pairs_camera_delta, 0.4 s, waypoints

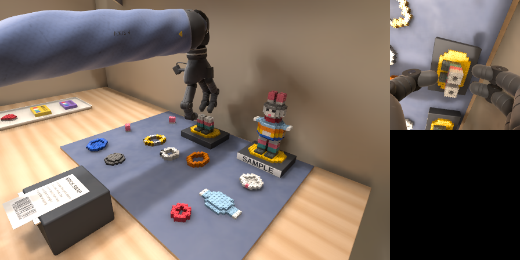R 18 -51 731, 7 90 44, 53 -41 74, 50, tips 0 -37 160, 15 35 161, -15 35 162. Base. Camera 356, 2 -90 -43

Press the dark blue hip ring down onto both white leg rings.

position x=-149 y=+10 z=-38 rotation rx=+0.8 ry=+21.1 rz=+12.8 grip=-1 thumb thumb_x=+0 thumb_y=+0 thumb_z=+0 index index_x=+0 index_y=+0 index_z=+0 middle middle_x=+0 middle_y=+0 middle_z=+0 | base forward=+0 left=+0 turn_left=+0.0
